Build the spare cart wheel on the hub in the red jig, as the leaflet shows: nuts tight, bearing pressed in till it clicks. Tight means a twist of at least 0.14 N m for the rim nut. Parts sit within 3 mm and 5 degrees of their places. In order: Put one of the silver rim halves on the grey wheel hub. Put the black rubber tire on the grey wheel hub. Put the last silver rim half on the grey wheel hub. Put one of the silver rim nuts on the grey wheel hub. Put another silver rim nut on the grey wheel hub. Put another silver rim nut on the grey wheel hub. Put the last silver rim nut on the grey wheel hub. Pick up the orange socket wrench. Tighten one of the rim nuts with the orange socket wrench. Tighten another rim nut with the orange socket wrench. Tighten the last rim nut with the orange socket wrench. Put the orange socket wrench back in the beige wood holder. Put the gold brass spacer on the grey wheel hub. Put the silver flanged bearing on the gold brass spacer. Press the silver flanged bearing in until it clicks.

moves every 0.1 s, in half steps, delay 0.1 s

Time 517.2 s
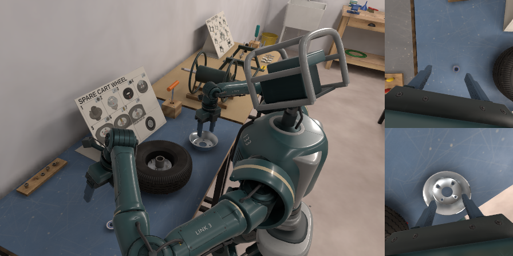C534 R535693525500600501579499561062e602644557 L449664399468594507560515578080e493631326

R500500500
hold
hold
hold
R498506498
R496512496
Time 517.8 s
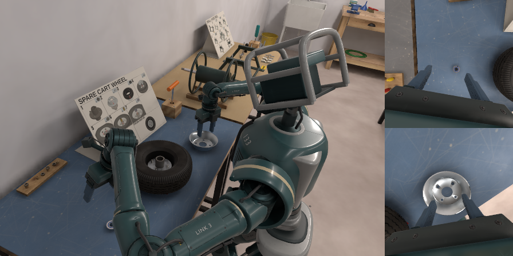C534 R535693525500600501579499561062e602644557 L449664399468594507560515579080e493631326

R495524494
R495534494
R498544496
R498544498
R500540498
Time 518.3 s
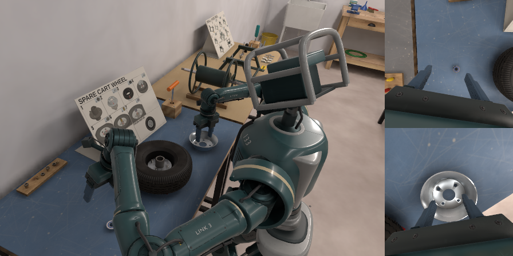C534 R533701524500600501579499561062e601646557 L449664399468594507560515579080e493631326

R500532498
R500522500
R500512500
hold
hold
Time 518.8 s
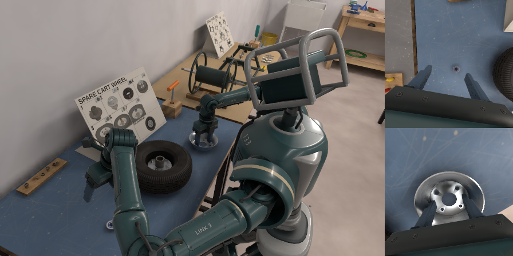C534 R533707524500600501579499561062e601649556 L449664399468594507560515579080e493631326

hold
R500500500500500500533
hold
R500498500
hold
R500500500
hold
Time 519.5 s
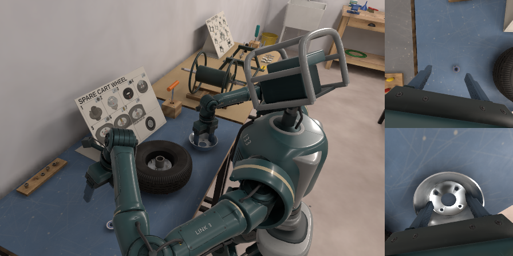C534 R533707524500600501579499561078e601649556 L449664399468594507560515579080e493631326

hold
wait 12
R500492500
R500482500
R500468500
R498456498500498500500
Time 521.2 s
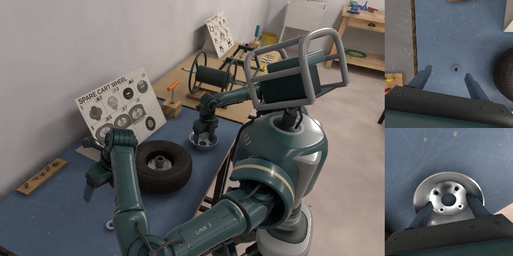C534 R533705524500600501579499561079e601648556 L449664399468594507560515579080e493631326

R493440493500490500500
R486428483500482500500
R477420472500472500500
R470418463500464500500
R461428452500456500500
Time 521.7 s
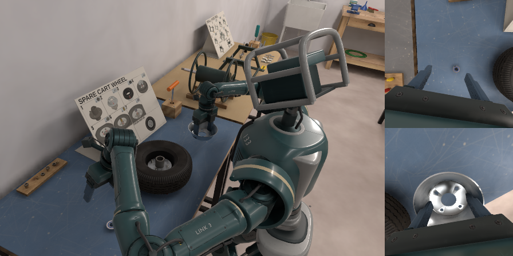C534 R530688520500600501569499572079e596646557 L449664399468594507560515579080e493631326

R452442441500452500500e406484488
R444464427500450500500e400474482
R438478422500450500500e399468474
R435490416500452500500e396476462
R433496414500452500500e401470458
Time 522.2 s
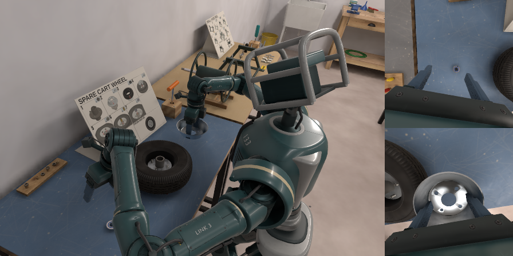C534 R516678503500600502532498595079e572641553 L449664399468594507560515579080e493631326

R433500412498450500500e407476451
R431498415498450502500
R431498413498452502500
R435498416500454500500
R440504424500456500500
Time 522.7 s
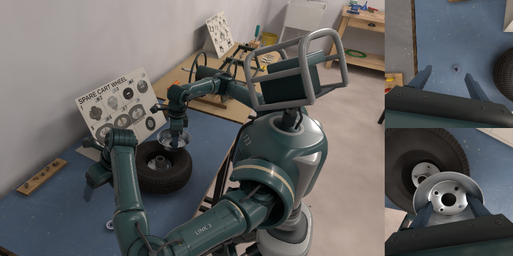C534 R498678480500600501488499599079e547637539 L449664399468594507560515579080e493631326

R449510437500464502500
R463518454498474502500
R477520470498484502500
R489518487498492502500
R496512496
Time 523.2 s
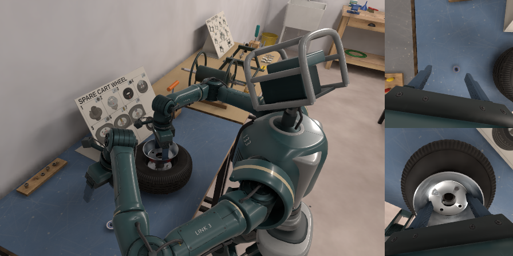C534 R488682468500600501463499593079e534638525 L449664399468594507560515579080e493631326

R500506500500500500500
hold
hold
R500498500
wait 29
R500500502
R500504502500500502500
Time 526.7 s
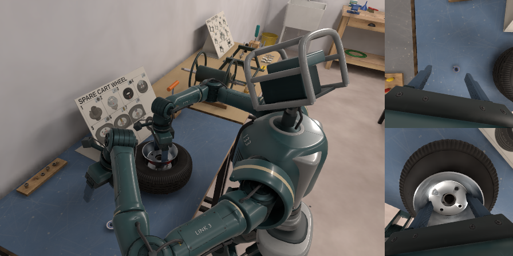C534 R488683467500600501463499593079e534639525 L449664399468594507560515579080e493631326

R500506502
R502508502
R502508500
R500508500
R500508500
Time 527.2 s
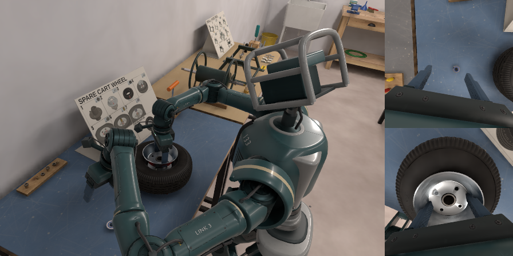C534 R488686468499600501463498593080e535640525 L449664399468594507560515579080e493631326

R500508500
R500508500
R500510500
R500510500
R500508500
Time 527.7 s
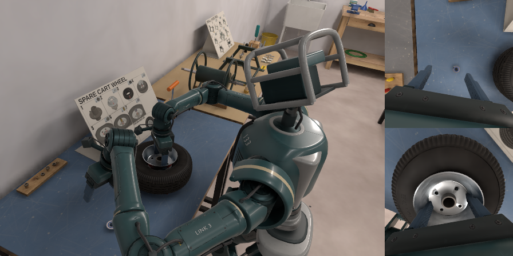C534 R488689468499600501463498593080e535641525 L449664399468594507560515579080e493631326

R500508500
R502508500
R502514500
R500500500
hold
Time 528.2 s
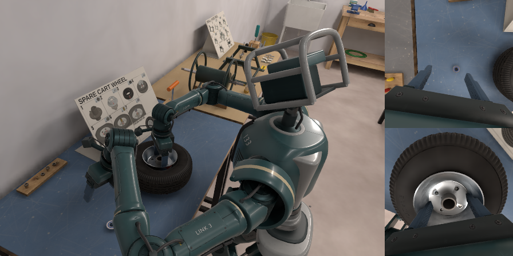C534 R488690468499600501463499593080e535642525 L450664399468594507560515579080e493631326

hold
hold
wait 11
R502498500502496500500
R502496500502490500500
R500498500502490502500
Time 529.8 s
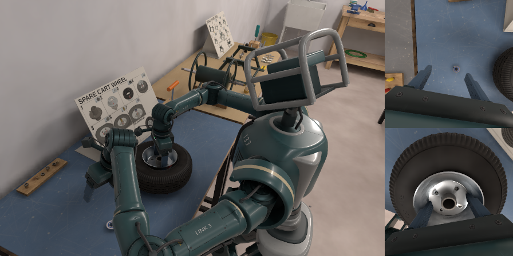C534 R488690468500600502462498592080e535642525 L449664399468594507560515579080e493631326

R500502500
R500506500
R500508500
R500508500
R500508500
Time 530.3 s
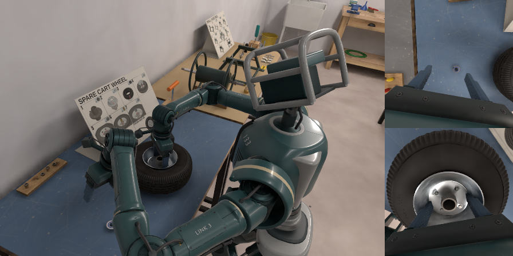C534 R488691468499600503458497591080e535642525 L449664399468594507560515579080e493631326

R500508500
R500508500
R500506500
hold
hold
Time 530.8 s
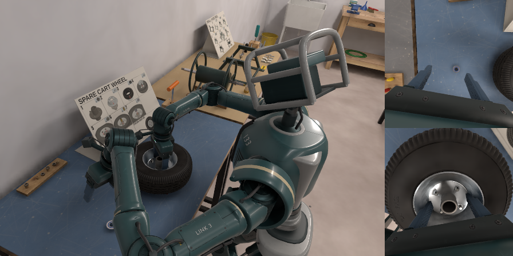C534 R488693468498600503458497591080e535643525 L449664399468594507560515579080e493631326

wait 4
R500504500
R500502500500500498490
R500502500500500498490
R500502500498500498490
R502502500498500500494
R502500500500500500500
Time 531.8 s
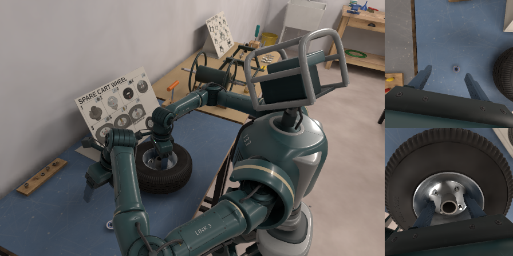C534 R488693468499600502458498591064e535643525 L449664399468594507560515579080e493631326

hold
hold
hold
R500492500
R500484500
R498472500
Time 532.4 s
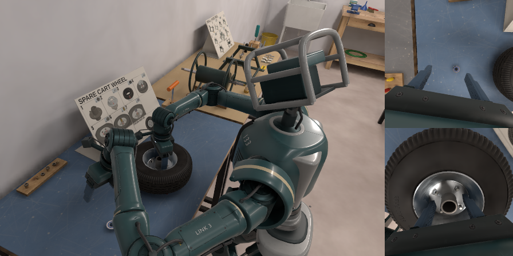C534 R488692468499600503458497591064e535643525 L449664399468594507560515579080e493631326

R498462502
R500450504
R505444508500502502500
R514442521500504504500
R524448536503508508500
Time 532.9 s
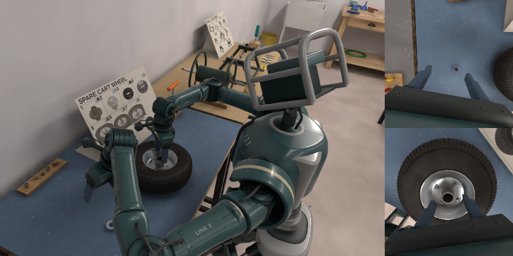C534 R488682469498600503458497591064e535638526 L449664399468594507560515579080e493631326

R536454555503512512500
R545458570504516516500
R555462583502518518500
R557464587502518518500
R559464588502520518500
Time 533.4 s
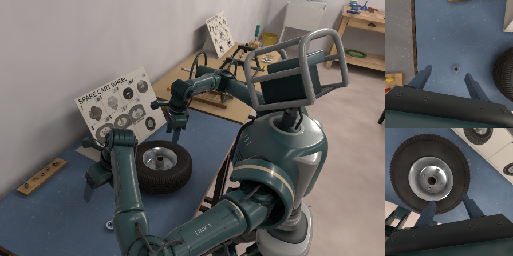C534 R498670483487599505470491595064e548633540 L449664399468594507560515579080e493631326

R557466585502520518500
R550468575502516516500
R543474562501514512500
R529482543501510508500
R519490528501506506500
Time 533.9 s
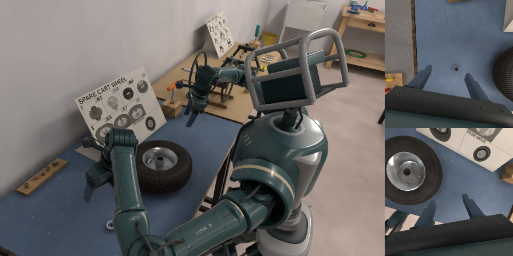C534 R512661503473596510487486598064e573631553 L449664399468594507560515579080e493631326

R509494513
R503498506
hold
hold
B500500499
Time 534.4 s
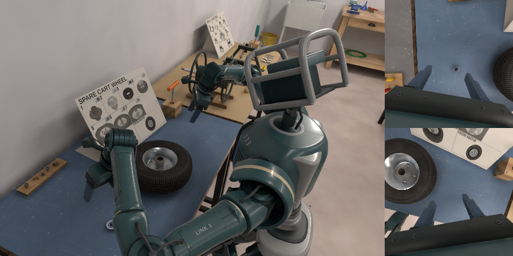C534 R515660507470595510490486598064e578631555 L449664399468594507560515579080e493631326

B501503490
B503508473
B504513455
B506517442
B507519436
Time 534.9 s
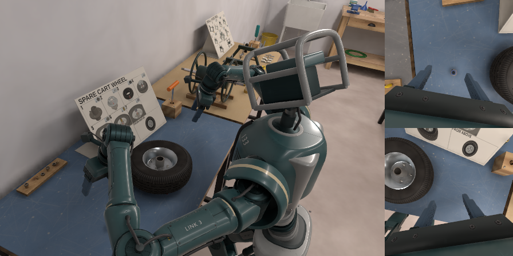C534 R519660510471595513496486599064e585631553 L446664406468594509565515574080e484631330

B507518437
B505515446
B504511461
B502506480
hold
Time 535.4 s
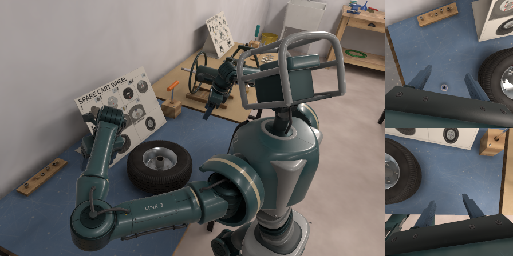C534 R532660515474595518516486598064e605631544 L439664428471594515579515560080e461631346

B500500499
B500500498
B500501495
B500502493
B501503492
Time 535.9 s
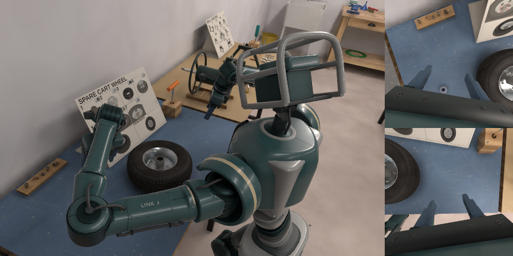C534 R533660516475595519518486597064e607631544 L439664430471594516580515558080e460631348

B501503491
B501503489
B501503488
B501504486
B501504486
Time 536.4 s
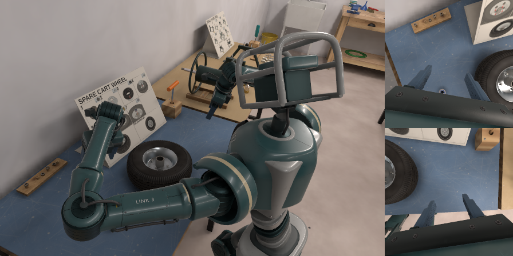C534 R535660516475595519522486597064e610631542 L438664434472594517582515555080e456631351

B502505484
B502505484
B502505483
B501505483
B501505482
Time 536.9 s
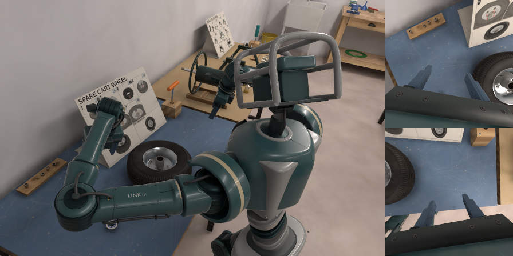C534 R539660517476595521527486595064e615631538 L438664441473594518585515551080e451631357

B502505482
B502505481
B502505481
B501505482
B502505482
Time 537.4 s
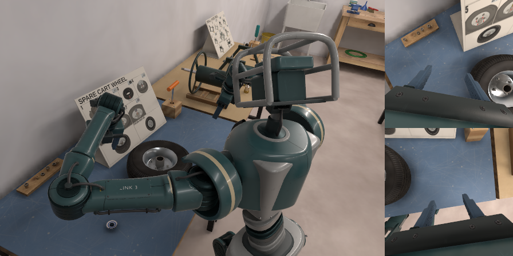C534 R543660518478595522533486593064e621631534 L437664449474594520588515545080e445631364

B502506483
B502505483
B501505483
B501504484
B501504485
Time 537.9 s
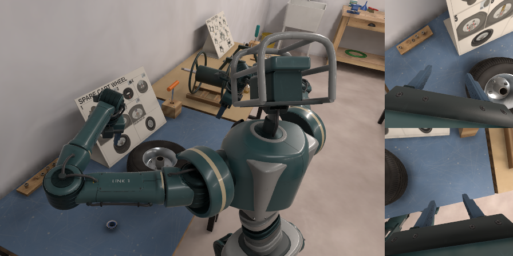C534 R548660519479595524539486591064e626631529 L437664456475594522591515539080e439631371

B501504486
B501504487
B501504489
B501503490
B501502491
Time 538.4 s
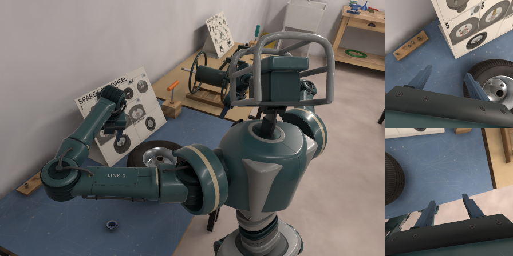C534 R551660519481595525544486589064e630631526 L438664462476594523593515535080e436631377

B501502493
B501502495
B500501496
hold
hold
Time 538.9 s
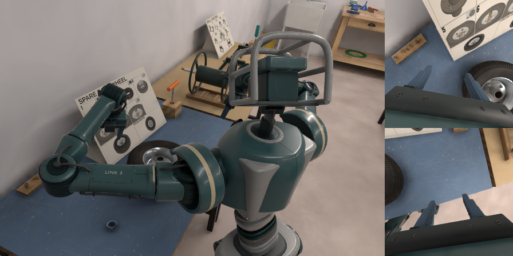C534 R553660519481595525546486588064e632631524 L438664464477594524593515532080e434631380

hold
hold
hold
hold
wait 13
L490504499498502500500
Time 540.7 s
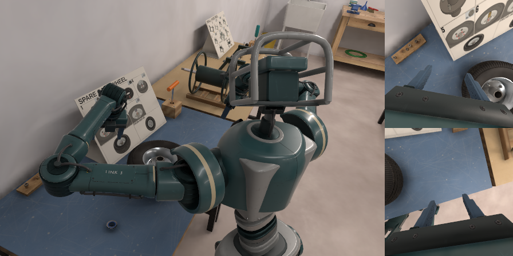C534 R553660519481595525546486588064e632631524 L438664465477594524593515532080e434631380

L479512496496506498500
L461522492494508497500
L446528487492512497496
L428536485487518495500
L416544483485522495493
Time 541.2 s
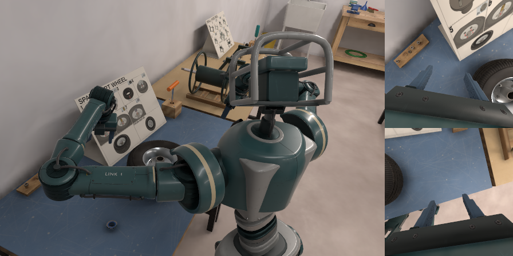C534 R553660519481595525546486588064e632631524 L429669463481596520596514524076e434632378

L408548481485522493500
L408548481485522493493
L406548482485524493500
L406548482485524493494
L405548480487524491500
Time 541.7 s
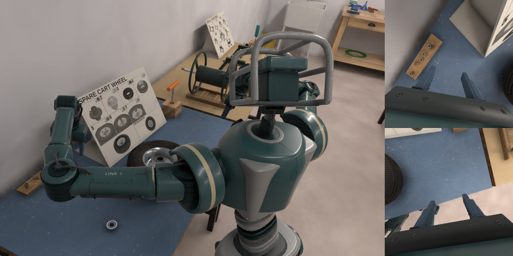C534 R553660519481595525546486588064e632631524 L405681458491599509600509502057e434636380

L410546481487524491493
L420540484489522493500
L434534489491518495493
L455524493494512497500
L469514495496508498500
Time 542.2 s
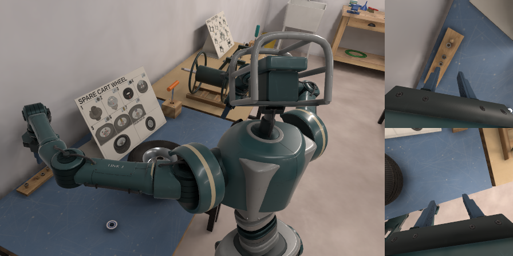C534 R553660519481595525546486588064e632631524 L385692454500600500599500483042e434638394

hold
L496500500
hold
hold
hold
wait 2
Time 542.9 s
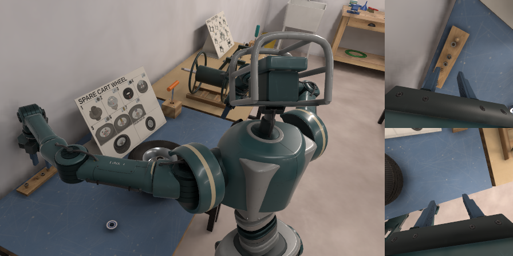C534 R553660519481595525546486588064e632631524 L383693453500600499598500481042e435639399

L500496500500506500500
L500490500500514500500
L498482500500526500500
L498476498500536500500
L498478498500550500500
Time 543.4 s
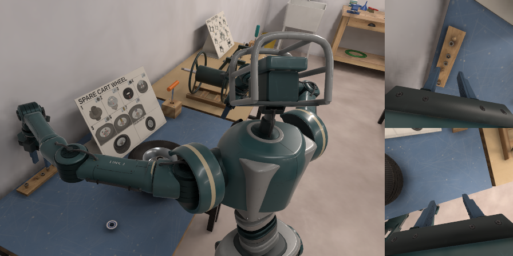C534 R553660519481595525546486588064e632631524 L382690453500600499595500468042e435638399

L500484498500558500500
L498498496500562500500
L498510496500562500500
L498520496500554500500
L498524496500546500500
